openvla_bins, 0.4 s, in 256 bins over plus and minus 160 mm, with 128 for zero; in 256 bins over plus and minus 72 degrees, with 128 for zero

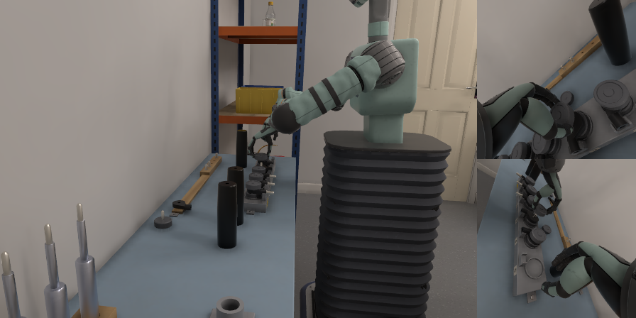R 140 -89 1635, -1 97 25, -80 14 -58, 33, tips 12 17 104, 17 62 105, 3 62 105. L 86 -18 1443, -1 97 25, 100 0 3, 42, tips 14 -13 104, 17 -67 105, 3 -68 105. Base. Camera 451, 1 -97 -25

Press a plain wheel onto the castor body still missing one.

128 128 128 128 128 128 105 128 128 128 128 128 128 128 128 128 128 144 133 128 128 128 84 126 128 128 128 128 128 128 128 128 128 128 128
